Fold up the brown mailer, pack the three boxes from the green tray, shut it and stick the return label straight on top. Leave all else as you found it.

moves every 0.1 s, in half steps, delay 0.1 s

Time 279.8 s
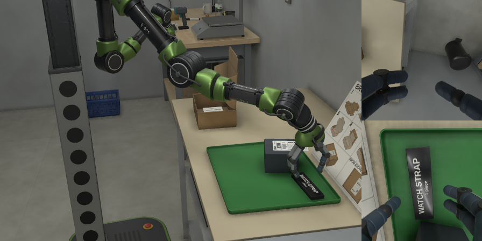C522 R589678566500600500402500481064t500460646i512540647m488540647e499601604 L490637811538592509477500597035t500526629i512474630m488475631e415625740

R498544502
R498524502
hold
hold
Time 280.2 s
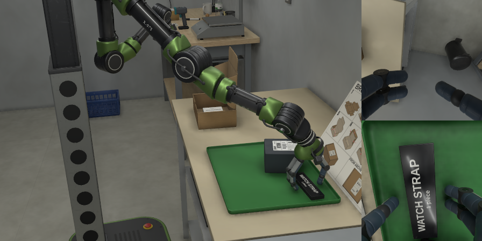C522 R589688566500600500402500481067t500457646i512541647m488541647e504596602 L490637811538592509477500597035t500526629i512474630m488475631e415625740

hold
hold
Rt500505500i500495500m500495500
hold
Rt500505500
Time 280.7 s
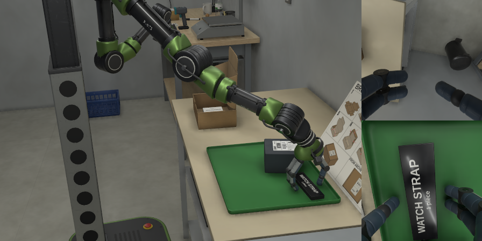C522 R589688566500600500402500481064t500459646i512541647m488541647e504596602 L490637811538592509477500597035t500526629i512474630m488475631e415625740

Rt500505500i500495500m500495500
Rt500505500i500495500m500495500
Rt500505500i500495500m500495500
Rt500505500i500495500m500495500
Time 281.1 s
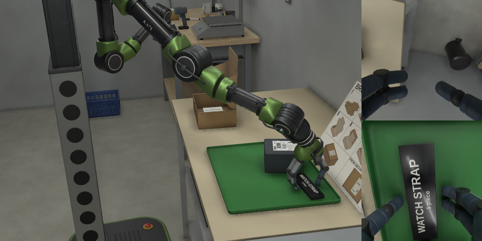C522 R589688566500600500402500481055t500464646i512537647m488536647e504596602 L490637811538592509477500597035t500526629i512474630m488475631e415625740

Rt500505500i500495500m500495500
Rt500505500i500495500m500495500
R496500501500502500500t500506500i500495500m500495500
Rt500506500i500495500m500495500
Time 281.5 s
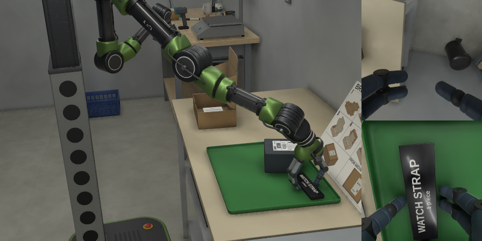C522 R589687566500600500402500482046t500469646i512533647m488532647e504596602 L490637811538592509477500597035t500526629i512474630m488475631e415625740

Rt500506500i500494500m500494500
Rt500506500i500494500m500494500
R496500501t500502500i500494500m500499500
Rt500505498i500497499m500497499
Rt500512496i500494498m500492498
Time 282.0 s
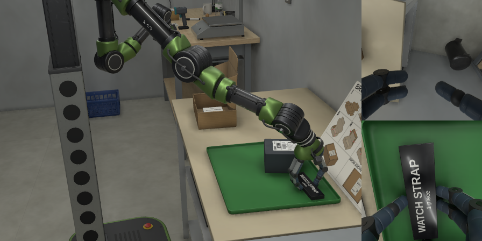C522 R590687566500600500402500482039t500472647i512528647m488528647e503596602 L490637811538592509477500597035t500526629i512474630m488475631e415625740

Rt500517494i500490497m500488497
Rt500517495i500489497m500487497
Ri500488497
hold
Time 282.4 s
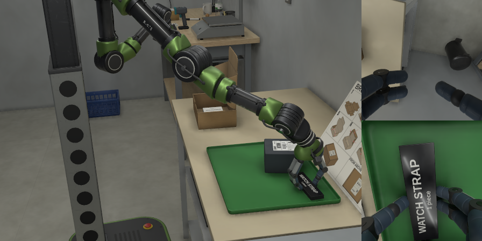C522 R589688566500600500402500482036t500474645i512527647m488527647e504596602 L490637811538592509477500597035t500526629i512474630m488475631e415625740

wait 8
R498468502
R498434502
R498392502
R495372503
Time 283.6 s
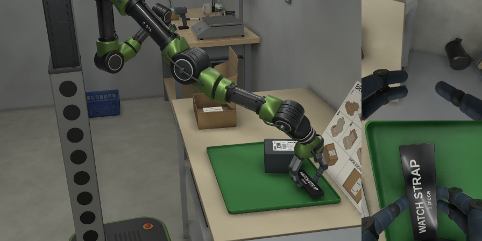C522 R590683566500600500402500482036t500474645i512527647m488527647e501599603 L490637811538592509477500597035t500526629i512474630m488475631e415625740

R495362505498498500500
R491370510496492501500
R486402526479468501500
R478438542462438504500
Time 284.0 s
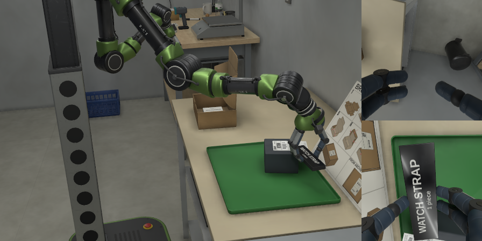C522 R589660566501600499402500481036t500474645i512527647m488527647e496604606 L490636811538592509477500597035t500526629i512474630m488475631e415625740

R471468557449416507500
R467478564445408508500
R464484566447408508500
R462488567449406507500
